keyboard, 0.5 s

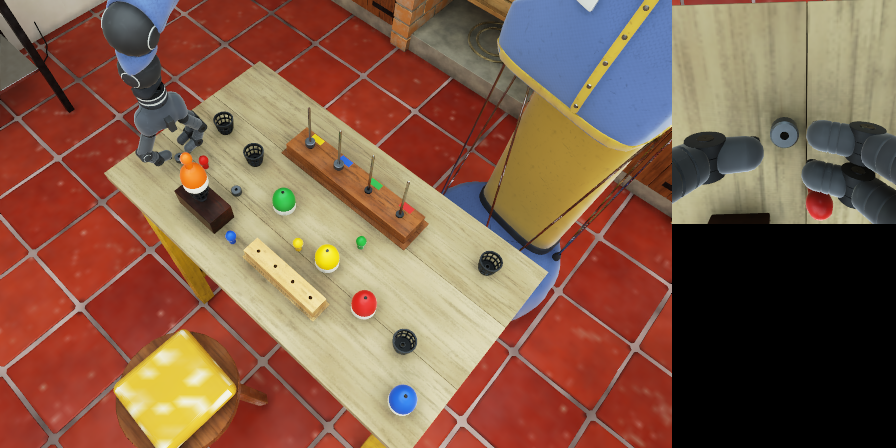R -347 957 697, 1 100 0, 74 -1 67, 27, tips 0 -25 159, 15 24 161, -15 24 161. Base. Camera 992, 2 88 47, 100 -2 0

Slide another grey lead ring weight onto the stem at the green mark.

> a1 f5 q1
